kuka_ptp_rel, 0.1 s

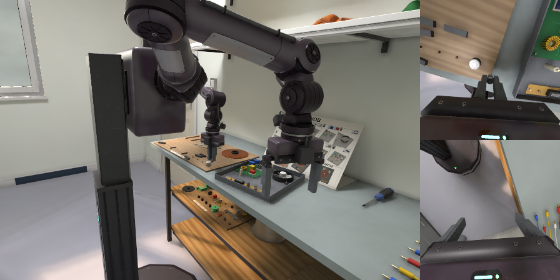R joints 53 133 -63 126 -73 18 -164, 201 -521 212, 0 0 -100, 97 -25 0, 110. L joints 92 29 -111 119 -72 -8 17, 351 85 65, 0 0 -100, 34 -94 0, 14. Torso joints 759. Base. Camera -210 -864 466, 48 83 -27, 87 -49 2

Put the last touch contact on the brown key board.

R: PTP_REL {A1 0.00, A2 0.00, A3 0.05, A4 0.01, A5 -0.04, A6 0.02, A7 0.02}
L: PTP_REL {A1 0.73, A2 -5.96, A3 -0.35, A4 -3.70, A5 0.91, A6 1.77, A7 2.37}
L: GRIP(9.6)
